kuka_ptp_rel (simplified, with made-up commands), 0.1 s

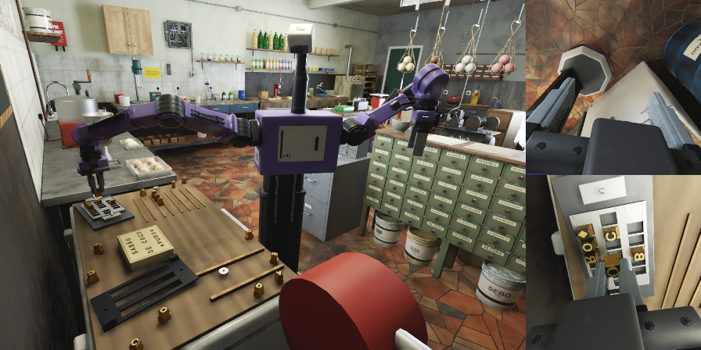R joints 130 51 -87 70 76 -82 55, 92 -792 110, 0 0 -100, -58 81 0, 17. L joints 170 56 36 112 -10 -118 138, 400 290 338, 1 0 -100, 87 -50 1, 94. Torso joints 755. Base. Camera 1165 -367 562, -92 19 -36, 19 98 3

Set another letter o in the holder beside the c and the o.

R: PTP_REL {A1 -0.07, A2 0.60, A3 0.43, A4 -0.35, A5 -0.11, A6 0.31, A7 -0.02}
R: GRIP(0.1)
L: PTP_REL {A1 0.16, A2 0.05, A3 -0.03, A4 0.12, A5 0.05, A6 -0.05, A7 0.10}
